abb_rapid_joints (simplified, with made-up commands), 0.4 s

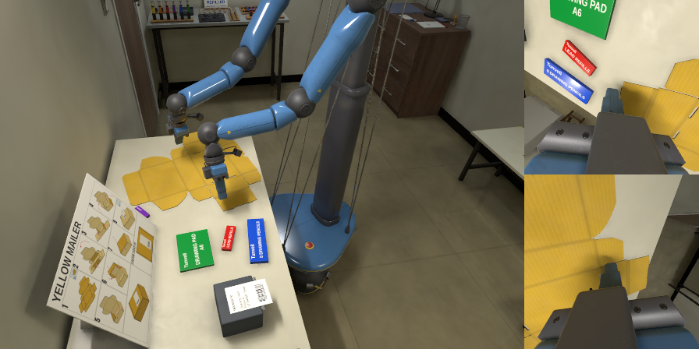R joints -11 29 51 -20 -85 10, 587 -195 84, 0 -34 -94, 7 -94 34, 0. L joints -12 22 62 -19 -89 9, 555 192 84, 0 34 -94, -7 -94 -34, 0. Torso joints 817. Base. Camera 858 1023 929, -37 -67 -65, -88 47 2
T_ROB_R: MoveAbsJ [-11.0,29.3,51.2,-19.6,-84.9,9.6], v10, fine, tool0;
T_ROB_R: g_MoveTo 0.0;
T_ROB_L: MoveAbsJ [-11.6,22.3,62.4,-19.5,-89.0,8.6], v10, fine, tool0;
T_ROB_L: g_MoveTo 0.0;
Set_torso [817.5];
Set_base [0.0,0.0,0.0];

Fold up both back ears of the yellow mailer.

T_ROB_R: MoveAbsJ [-11.3,29.4,51.1,-19.8,-85.0,9.9], v200, fine, tool0;
T_ROB_L: MoveAbsJ [-11.3,22.3,62.4,-19.3,-88.9,8.3], v200, fine, tool0;
Set_base [1.6,-53.1,-0.7];
